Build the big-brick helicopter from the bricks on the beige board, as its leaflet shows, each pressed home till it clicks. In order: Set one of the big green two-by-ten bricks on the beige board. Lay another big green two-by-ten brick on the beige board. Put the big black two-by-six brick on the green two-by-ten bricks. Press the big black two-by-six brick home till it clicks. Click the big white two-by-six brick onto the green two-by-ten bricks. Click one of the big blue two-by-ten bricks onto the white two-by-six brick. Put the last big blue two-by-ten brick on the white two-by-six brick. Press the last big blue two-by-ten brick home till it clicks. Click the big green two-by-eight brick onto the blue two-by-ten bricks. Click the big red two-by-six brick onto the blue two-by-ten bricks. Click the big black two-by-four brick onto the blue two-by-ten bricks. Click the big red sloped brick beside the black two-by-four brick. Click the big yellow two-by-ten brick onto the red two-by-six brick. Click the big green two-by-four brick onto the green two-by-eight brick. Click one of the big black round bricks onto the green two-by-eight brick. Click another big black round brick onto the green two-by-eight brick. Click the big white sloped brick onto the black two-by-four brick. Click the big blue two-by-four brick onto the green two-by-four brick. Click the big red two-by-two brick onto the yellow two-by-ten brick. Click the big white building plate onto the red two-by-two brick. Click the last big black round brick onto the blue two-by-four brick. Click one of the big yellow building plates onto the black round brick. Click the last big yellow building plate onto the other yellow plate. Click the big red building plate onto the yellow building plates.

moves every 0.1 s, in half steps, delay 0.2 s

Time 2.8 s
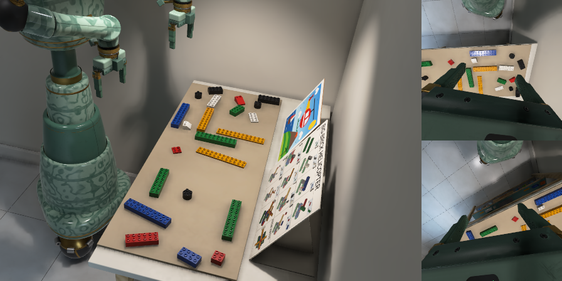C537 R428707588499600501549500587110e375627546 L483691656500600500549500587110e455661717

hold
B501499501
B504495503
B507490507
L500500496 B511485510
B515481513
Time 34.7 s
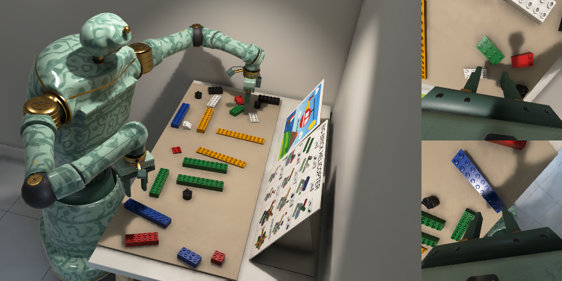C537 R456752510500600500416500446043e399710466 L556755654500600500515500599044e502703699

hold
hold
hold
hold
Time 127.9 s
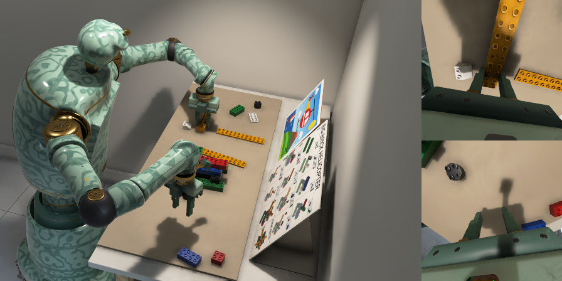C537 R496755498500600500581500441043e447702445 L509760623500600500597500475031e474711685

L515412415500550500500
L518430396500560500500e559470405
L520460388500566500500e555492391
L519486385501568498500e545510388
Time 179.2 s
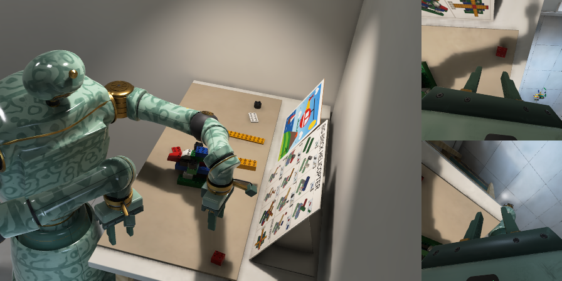C537 R459733448500600500423500436040e395692419 L521737471500600500460500409044e509704539

L503514490
L507530479
L511546472
L515556469
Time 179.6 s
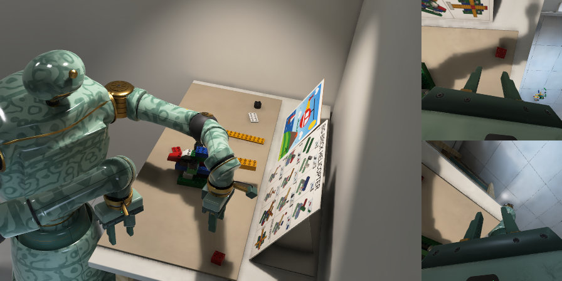C537 R459733448500600500424500436040e395692419 L522740470500600500460500409044e508706537

L515556469
L508544477
L505530487
L503514495
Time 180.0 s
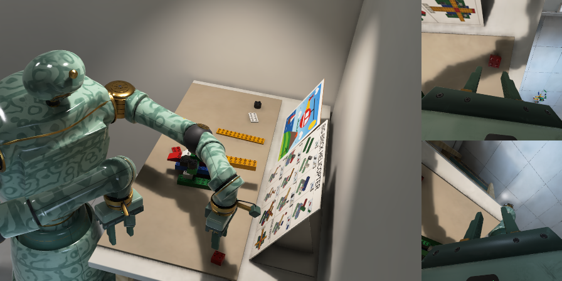C537 R459733448500600500424500436040e395692419 L525752463500600501460500409044e504713530

L501504498
hold
hold
hold
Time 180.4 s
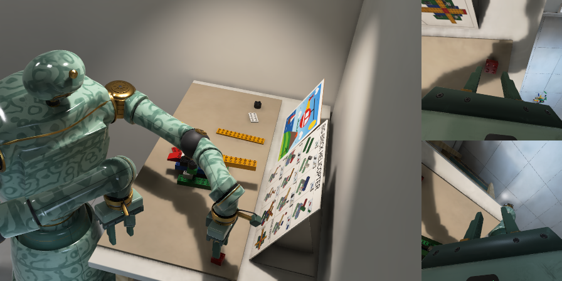C537 R459733448500600500424500436040e395692419 L525755462500600500460500409044e503714529

hold
L497498501
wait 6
L496508503500498500500
L495522504
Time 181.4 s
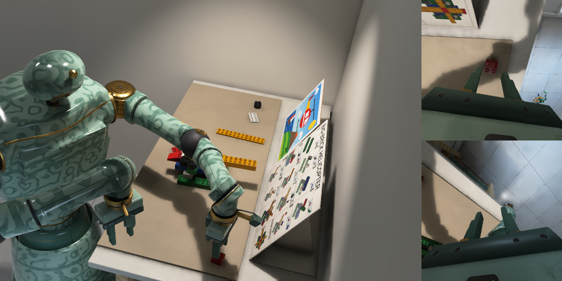C537 R459733448500600500424500436040e395692419 L525755462500600500460500409044e503714529

L498534504
L499540502
L499534502
L499522502
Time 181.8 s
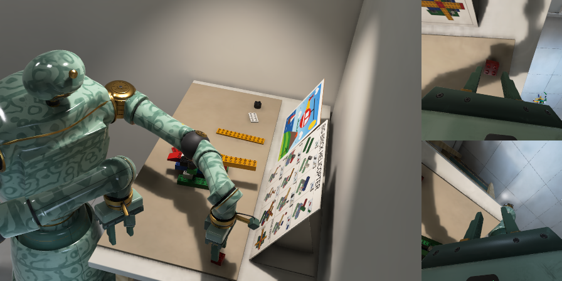C537 R459733448500600500424500436040e395692419 L525761462500600500460500408044e503718530

L499508502
hold
hold
L499498502500500500460
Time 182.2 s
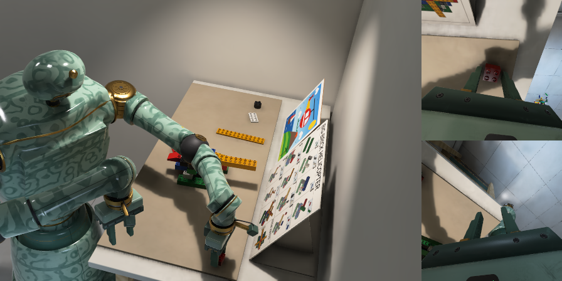C537 R459733448500600500424500436040e395692419 L525765462500600500460500408044e503720531

L499498502500500500460
L500498500500500500460
L500500500500500500490
L499498502500500500490
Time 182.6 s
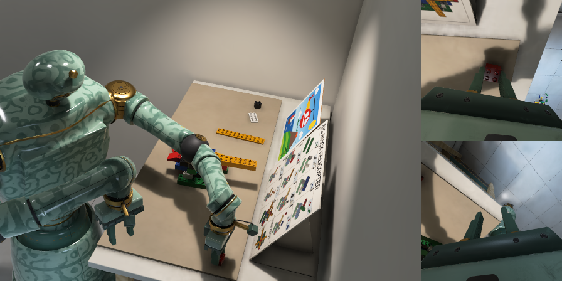C537 R459733448500600500424500436040e395692419 L525765462500600500460500408031e503720531

L499498502500500500490
hold
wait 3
R509498512500510500500 L500476504
R524498527500524500473 L501450507500498500500
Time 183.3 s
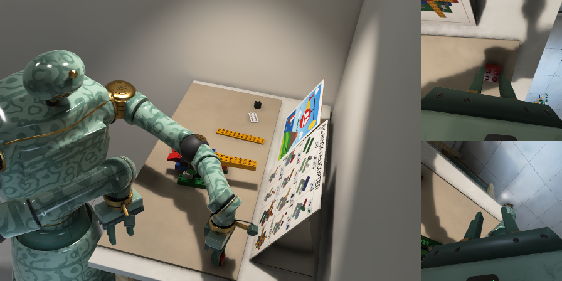C537 R459733448500600500424500436040e395692419 L525765462500600500460500408031e503720530

R547498551500544500500 L504420514500496500500
R566498570501562498500 L506400519500494500500
R578498583501574498500 L508396523500494500500
R582500588499580497500 L506404522500496500500
